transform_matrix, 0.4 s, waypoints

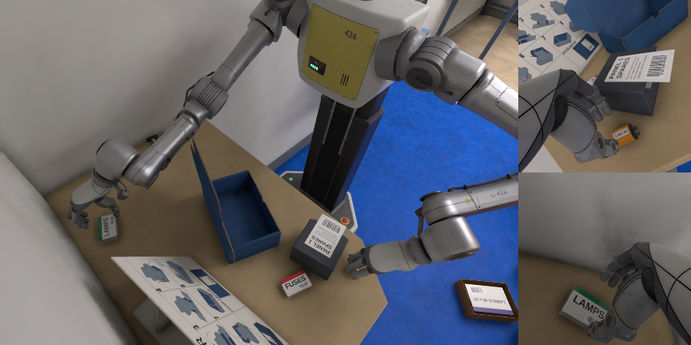R 858 -183 70, -1 -1 -100, 91 -40 0, 64, tips 12 11 134, 25 91 135, 6 91 135, -12 92 131. L 427 409 67, -2 -15 -99, -82 57 -7, 36, tips 14 -25 134, 25 -77 135, 6 -77 135, -12 -77 131. Base. Camera 865 421 814, -47 -44 -77, -71 70 4
right matrix: 0.403 0.915 -0.006 0.858 0.915 -0.404 -0.006 -0.183 -0.007 -0.003 -1.000 0.070; gripper: 0.064; thumb: 0.012 0.011 0.134; index: 0.025 0.091 0.135; middle: 0.006 0.091 0.135; ring: -0.012 0.092 0.131
left matrix: -0.578 -0.815 -0.023 0.427 -0.805 0.575 -0.148 0.409 0.134 -0.067 -0.989 0.067; gripper: 0.036; thumb: 0.014 -0.025 0.134; index: 0.025 -0.077 0.135; middle: 0.006 -0.077 0.135; ring: -0.012 -0.077 0.131
base: 0.000 0.000 0.000

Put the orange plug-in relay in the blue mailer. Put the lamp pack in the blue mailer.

right matrix: 0.403 0.915 0.000 0.859 0.915 -0.403 -0.004 -0.183 -0.004 0.002 -1.000 0.018; gripper: 0.065
left matrix: -0.578 -0.816 -0.023 0.424 -0.805 0.574 -0.150 0.401 0.135 -0.068 -0.988 0.021; thumb: 0.014 -0.024 0.134
